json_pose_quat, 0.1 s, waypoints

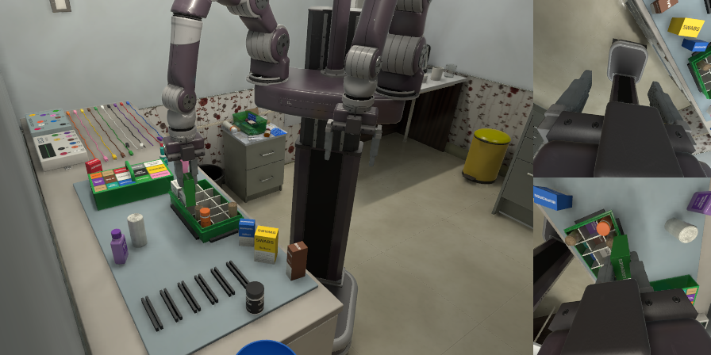R 394 -310 191, 1 0 -100, 66 -75 0, 27. L 335 101 299, 0 0 -100, 0 -100 0, 94. Base. Camera 1185 134 718, -83 -24 -50, -28 96 2
{"right": {"position": [0.394, -0.310, 0.191], "rotation": [0.000, 0.936, 0.352, 0.006], "gripper": 0.027}, "left": {"position": [0.335, 0.101, 0.299], "rotation": [0.001, -1.000, 0.000, 0.001], "gripper": 0.094}, "base": [0.000, 0.000, 0.000]}

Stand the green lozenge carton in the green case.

{"right": {"position": [0.274, -0.308, 0.174], "rotation": [-0.001, 0.910, 0.415, 0.000], "gripper": 0.026}, "left": {"position": [0.336, 0.100, 0.299], "rotation": [0.001, -1.000, 0.000, 0.000]}}
